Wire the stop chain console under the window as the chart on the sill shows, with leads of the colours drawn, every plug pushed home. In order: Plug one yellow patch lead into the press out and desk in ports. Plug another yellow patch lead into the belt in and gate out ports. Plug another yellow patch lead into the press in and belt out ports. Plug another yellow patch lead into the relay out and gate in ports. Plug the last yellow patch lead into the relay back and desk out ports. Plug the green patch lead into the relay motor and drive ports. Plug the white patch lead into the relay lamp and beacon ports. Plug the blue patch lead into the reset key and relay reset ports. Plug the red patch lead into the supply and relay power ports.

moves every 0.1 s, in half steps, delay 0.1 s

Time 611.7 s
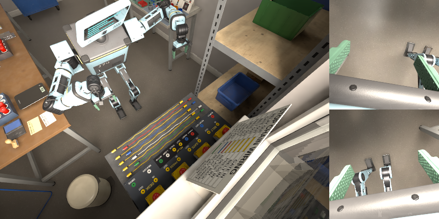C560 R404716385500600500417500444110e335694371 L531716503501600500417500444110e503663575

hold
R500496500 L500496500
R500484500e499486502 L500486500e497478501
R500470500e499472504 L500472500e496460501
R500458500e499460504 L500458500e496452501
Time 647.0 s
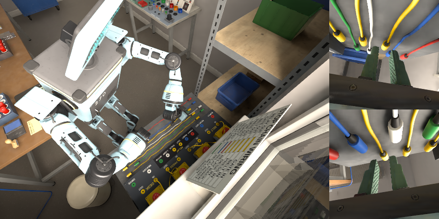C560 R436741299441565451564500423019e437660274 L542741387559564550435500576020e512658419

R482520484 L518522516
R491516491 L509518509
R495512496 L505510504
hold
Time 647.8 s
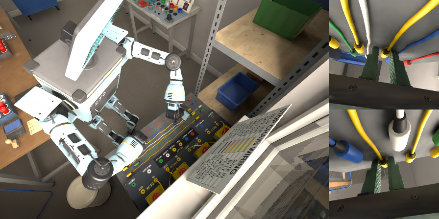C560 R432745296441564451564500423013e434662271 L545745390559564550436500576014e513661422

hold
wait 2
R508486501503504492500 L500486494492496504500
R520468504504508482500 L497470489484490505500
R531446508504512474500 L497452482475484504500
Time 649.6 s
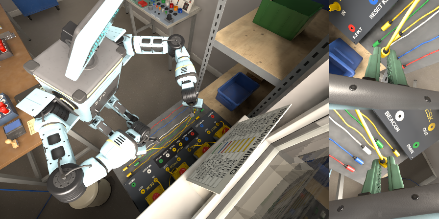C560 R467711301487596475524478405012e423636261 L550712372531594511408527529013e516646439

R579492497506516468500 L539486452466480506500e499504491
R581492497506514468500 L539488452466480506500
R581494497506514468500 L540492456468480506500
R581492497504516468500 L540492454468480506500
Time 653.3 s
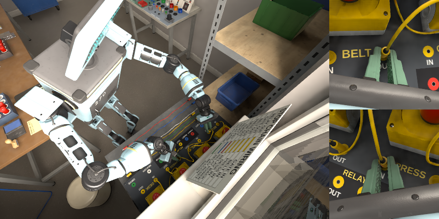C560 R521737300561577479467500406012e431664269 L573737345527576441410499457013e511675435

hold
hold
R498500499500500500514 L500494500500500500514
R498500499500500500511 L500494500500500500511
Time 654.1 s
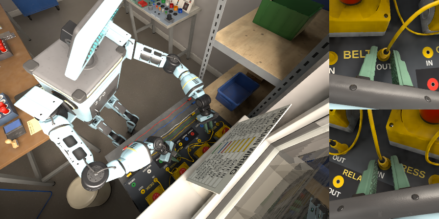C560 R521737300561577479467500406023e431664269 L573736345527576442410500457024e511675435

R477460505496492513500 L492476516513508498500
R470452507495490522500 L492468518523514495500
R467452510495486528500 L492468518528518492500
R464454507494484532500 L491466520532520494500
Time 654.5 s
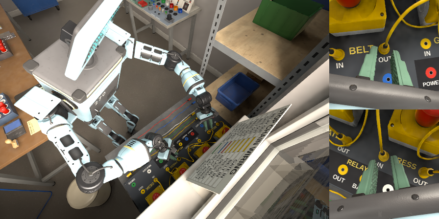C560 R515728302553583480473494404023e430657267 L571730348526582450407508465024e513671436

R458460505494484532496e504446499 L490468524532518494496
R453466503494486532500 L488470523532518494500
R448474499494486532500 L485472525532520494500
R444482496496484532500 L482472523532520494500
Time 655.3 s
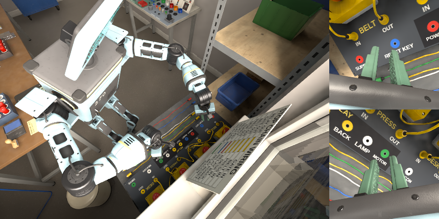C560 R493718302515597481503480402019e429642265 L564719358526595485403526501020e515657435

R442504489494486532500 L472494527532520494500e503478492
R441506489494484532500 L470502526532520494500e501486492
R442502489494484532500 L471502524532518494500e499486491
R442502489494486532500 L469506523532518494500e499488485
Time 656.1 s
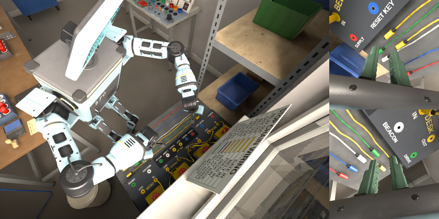C560 R468720297476593471535480408019e428640264 L552721369536591520412526541020e516650431

R444514490494484532500 L477526518532520494500
R448522491494484530500 L480530516532520494500
R452534492494486532500 L484534516532518494500
R458540494492486531500 L487534513532518494500
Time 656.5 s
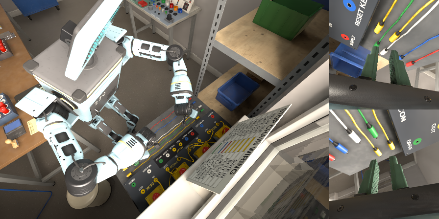C560 R456724295460584463549486414019e430642266 L547727373544582535421518558020e514651425

R463546496494484530500 L490536511532520494500
R469548498494484530500 L491536508532520494500
R473548497494486530500 L492534506530518493500
R480542497494488523500 L494530506523514495500
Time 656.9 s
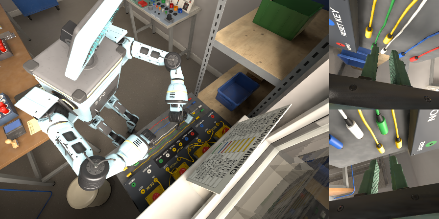C560 R449734294447571454561495421019e435650270 L545735375554571546431506572020e512656417

R485530499497490516500 L496522505516510497500
R494514500 L497512501509506499500
R498504499499500502500 L500502500
hold
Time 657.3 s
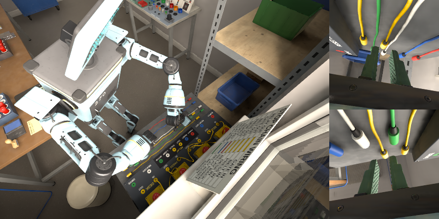C560 R446739294442565450565500424019e438657274 L545739376559564549436500576020e510660413

hold
R495504496500502500500 L507516504500498500489
R490506492 L515530507
R487508489499502502500 L515532507
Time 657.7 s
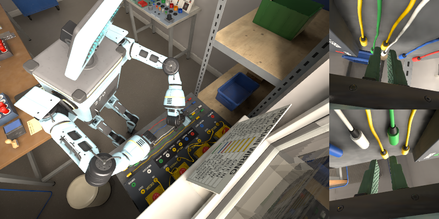C560 R445739293442564451564500423019e438657274 L546741377558564550435500576007e509661412

R487508487e496498494 L509522505
R487510487 L503514503
R489510490 L499508502498500499522
R488512492 L496508505e502496501
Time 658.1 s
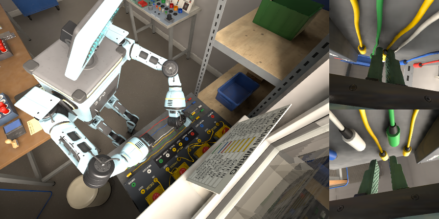C560 R443741291441564451564500423019e437657273 L547744377558564550435500576007e509665412

R489510490 L494506511500500500506
R488510492 L499500508
R492510493 L509494505
R496508494 L525496513499500502500
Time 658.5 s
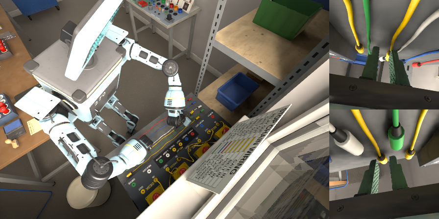C560 R440744289441564451564500423019e435659271 L547744378559564550435501576018e509663412

R497506495 L530498523
R496508499 L523506520
R496508499 L511514510
hold
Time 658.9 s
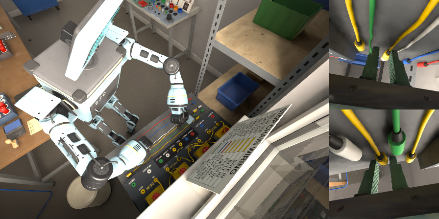C560 R439745288441564451564500423020e434660271 L552744382558564550435500576018e510663415

hold
L502510501
R497504497500500500481 L502510501500500500482
hold
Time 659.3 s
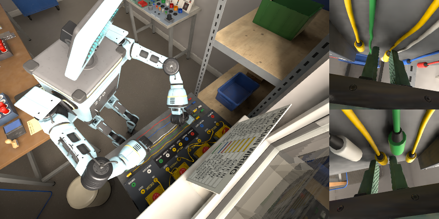C560 R439745288441564451564500423019e435660271 L552744382558564550435500576018e510663415

hold
hold
hold
hold
L503504499497502501519
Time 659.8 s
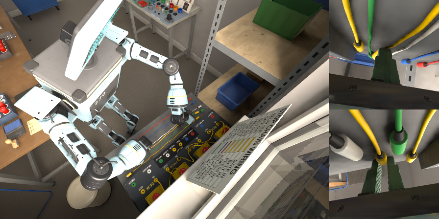C560 R439745288441564451564500423012e434660271 L552744382558563551434500575000e510664415

R499502497 L501500498
R499502496 L497492495
R496500494 L490486492
R489500490 L482482485
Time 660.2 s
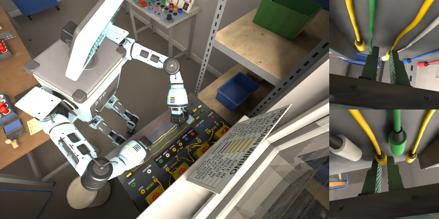C560 R439745288441564451564500423012e434660271 L552743382559564550435500576019e510663415

R484500486 L473484479499502502500
R482500484 L472486476
R480500483 L477492480499500502500
R484500486 L485496487
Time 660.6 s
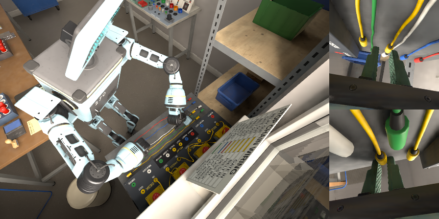C560 R435745285441564451564500423012e432659268 L547740377558565549436500577019e510661414

R488500492 L492500493
R495500496
hold
L500500500
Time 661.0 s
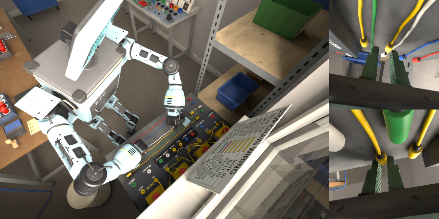C560 R433745283441564451564500423012e430658266 L545740376558565549436500576019e510661413

hold
R500500500500500500515 L501500503
R500500500500500500509 L504504518501500498500
L508508532e507494517
L518514535501498498500
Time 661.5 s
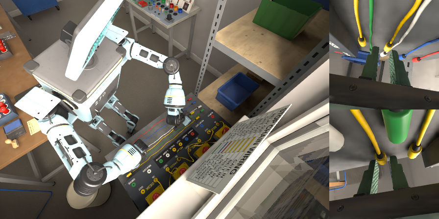C560 R433745283441564451564500423021e430658266 L546740378559564549436500576019e510661414

L525516527
R500502500 L519518519
L513512511
hold
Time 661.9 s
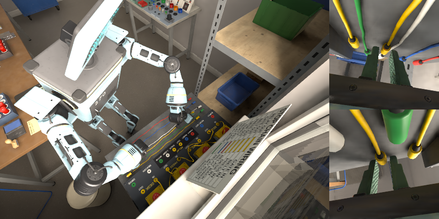C560 R433745283441564451564500423021e430658266 L550743384558564550435501576019e511662417

hold
hold
L500500500500500500493
hold
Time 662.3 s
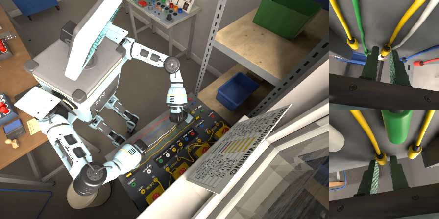C560 R433745283441564451564500423021e430658266 L550744384559564550435501576017e511662417

hold
hold
R505500504 L503500497
R515498513 L507500492
R523496520 L508500488
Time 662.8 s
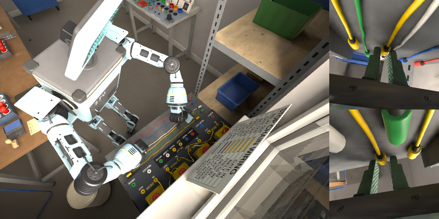C560 R434745284441564451564500423021e430658267 L551744384559564550435501576014e511662417

R523498520 L508500490
R515502513 L506504494500500500505
R506508506 L503510497
L501510498
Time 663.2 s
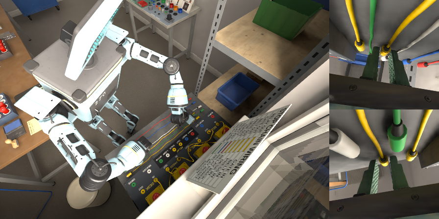C560 R438745288441564451564500423021e433659270 L552744382558564550435500576019e510663415

hold
hold
R503504499501500498479 L500504500499502502482
Re504496501
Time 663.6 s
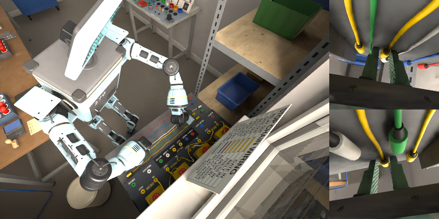C560 R438745288441564451564500423021e433660270 L552745382559564550435501576018e510664415

L500504500500500500500
R501504498500500500500
hold
hold
R509482503503504491500 L497486495492496504500
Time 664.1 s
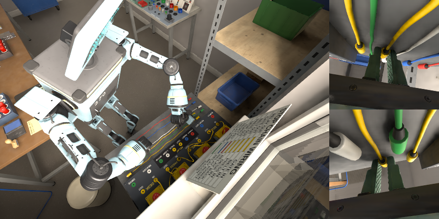C560 R438745288441564451564500423012e434659270 L552745382559564550435501576013e510664415

R520458509504508482500 L495468490483492507500
R531430515504512474500 L495446484476488509500
R535418520506516470500 L491440482473484512500e515452532
R537410521506516468500 L492434480471482511500
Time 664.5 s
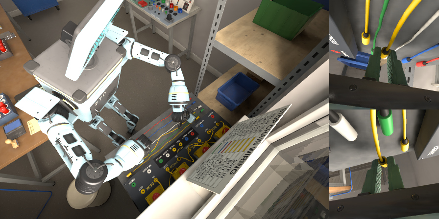C560 R442737290446571455559494420012e431653267 L551739379554571545431506572013e512659419

R538412519506516470500e473434480 L491434478469484511500
R542414520506516470500e475440485 L491436476469484511500
R547416522506516468500e478446491 L494436475469484511500
R556424523506516468500e486456497 L496438469468484513500
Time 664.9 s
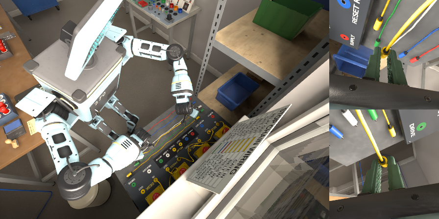C560 R451718294460584464547486413012e425639262 L550725375543584533422515561013e515650427

R566434522506516468500e493464502 L499442464468484513500
R578448524506516468500e505470510 L504448457471484511500
R587462525506516468500 L506454449471482511500
R594476523504516468500 L508462444469484511500
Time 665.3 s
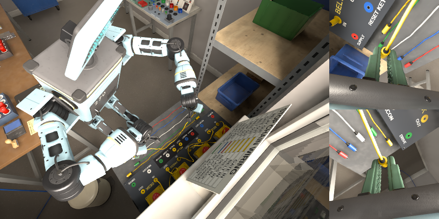C560 R464703299477593472532480407012e424630263 L549712367532593517414521547013e516645431

R596484521505516466500 L513468441469484511500
R596490521507516466500 L516476438469484511500
R596490521507516466500 L518480434469484511500
R598492522504516468500e528502524 L520486433470484509500
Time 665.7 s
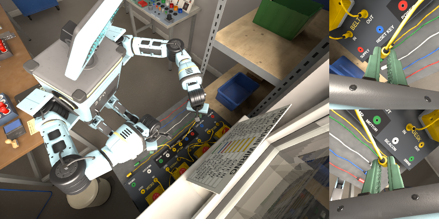C560 R485699304497597478515478404012e429630267 L552704355522597499407522531013e515645428

R598492522504516468500e530498529 L522490434470484509500
R598492522505514466500 L520494433469484511500
R598494522507514466500 L518496432467484510500
R596502523507516466500 L518508432467484510500
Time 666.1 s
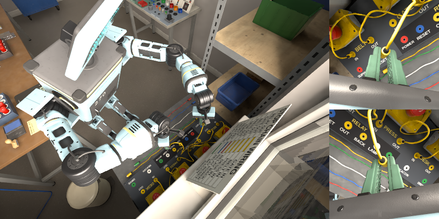C560 R506696309518596480499480402012e436630273 L556702340516596479403519515013e513648421

R593510525505516466500 L518520439469484511500
R580536527505514466500 L510540457469484511500e496534494
R558562528505514466500e524540523 L501558479470484509500
R529584527505516466500e513548511 L494570498469484511500
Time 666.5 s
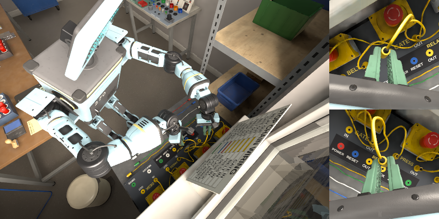C560 R525699314538591481483487402012e443636280 L559706327512590459401513499013e511654415

R502592526507516466500e504558499 L490568505467484510500
R484600528506514470500e501570498 L489570509472484509500
R478596528504510474500e501572503 L488568511476488509500
R480580527503506484500e501560509 L490558511485494506500
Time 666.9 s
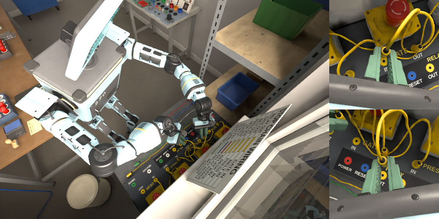C560 R528718319556580479469496405012e444648281 L558721328512580441401503485013e512667426

R482562522e503544511 L491548509
R490534511 L496524505
L497512503500500500500
hold
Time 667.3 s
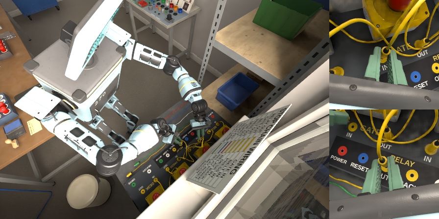C560 R525731324561576478467500406012e445658283 L556731330511576436402500482013e511674429

hold
R499506502 L499508502
R497512501 L499514504
R497516501 L499518502
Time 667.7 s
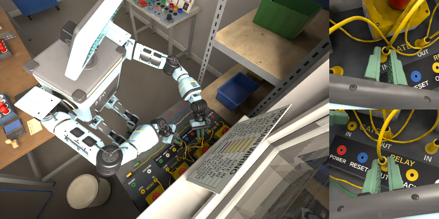C560 R525732324561576478467500406012e445658283 L556731330511576436402500482013e511674429

R500516500 L502516501
R500518500 L498518499
R500520500 L498520499
R498526499 L499526502
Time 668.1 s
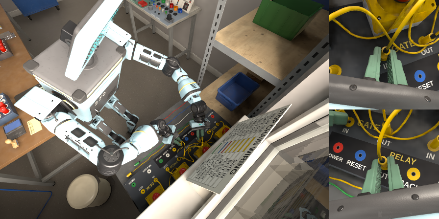C560 R524735324561576478467500406012e445660283 L556735330512576436402500482013e510676429

R498530499 L501530504
R498528499 L501528504
R498518499 L501520504
R498508499e502494501 L501508503
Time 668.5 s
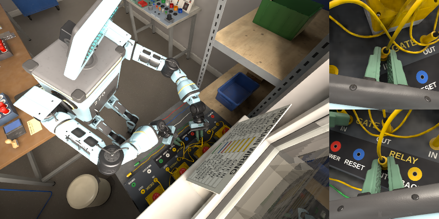C560 R524737324562575478467500406012e445663284 L556737330512575435402500482013e509678428

R499498497e503488499 L501498503
R499496497 L501496503
hold
hold
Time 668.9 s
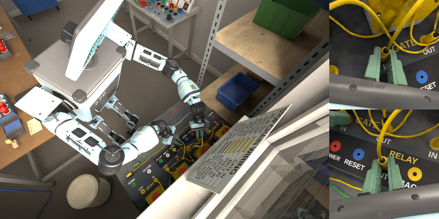C560 R525737324561576479467500406012e445661284 L556737330511576436402499482013e509678428

R497498501500500500500 L501496503
hold
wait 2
R497498501500500500514 L501496503501500498515
R498498499500500500511 L501496503501500498511
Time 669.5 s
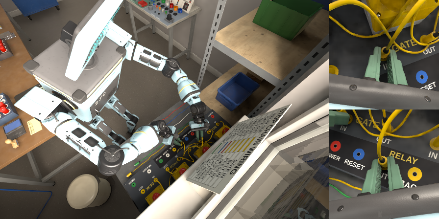C560 R525737324561576479467500406012e445661284 L556737330511576436402500482013e509677428

hold
R500500500
R497494503499500502500 L499496502502500501500
R485476506497498508500 L497486508507502498500
